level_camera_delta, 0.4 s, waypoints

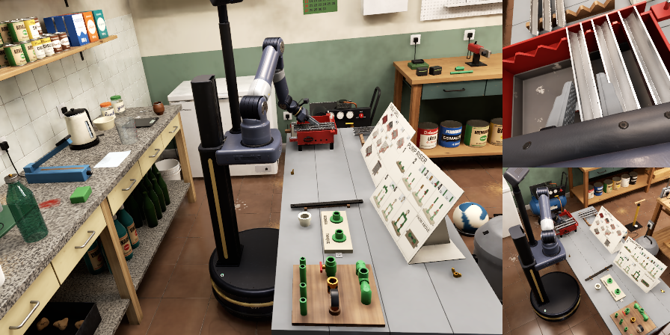R 295 794 2100, 76 64 -8, -9 -1 -100, 29. Base. Camera 914, -5 44 90, 99 10 0

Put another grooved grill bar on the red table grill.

R500496500500500500500 B500500500
